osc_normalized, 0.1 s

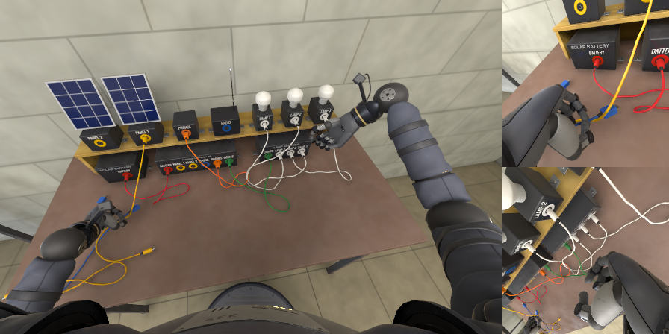R 565 -181 231, -17 95 -26, 28 -20 -94, 7, tips 18 31 106, 18 63 108, 6 44 74, -10 41 66, -21 39 59. L 378 424 40, 27 -25 -93, -69 -73 0, 0, tips 18 -39 106, 20 -50 107, 7 -45 63, -10 -43 56, -22 -42 51. Base. Head 0 53. Camera 124 0 656, 61 0 -80, 0 -100 0

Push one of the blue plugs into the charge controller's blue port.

[0.000, 0.000, 0.000, 0.000, 0.000, 0.000, 0.85, 0.000, 0.000, 0.000, 0.000, 0.000, 0.000, 0.000, 0.000, 0.000, 0.000, 0.000, 0.000, 0.000, 0.000, 0.000, -0.029, -0.065, -0.029, 0.009, -0.001, -0.105, 1.00, 0.000, 0.000, 0.000, 0.000, 0.000, 0.000, 0.000, 0.000, 0.000, 0.000, 0.000, 0.000, 0.000, 0.000, 0.000, 0.000, 0.000, 0.000, 0.000, 0.000]
